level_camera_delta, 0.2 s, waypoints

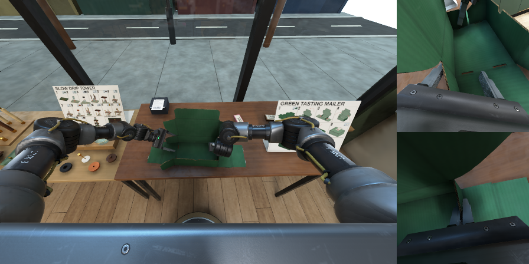R 109 665 410, 2 85 53, 100 1 -5, 3. L -138 661 435, 85 53 1, -26 43 -86, 79. Base. Head 0 52. Camera 695, 0 79 62, 100 0 0

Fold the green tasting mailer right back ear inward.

R501504503500500500497 L475495505483477506477 B499500500
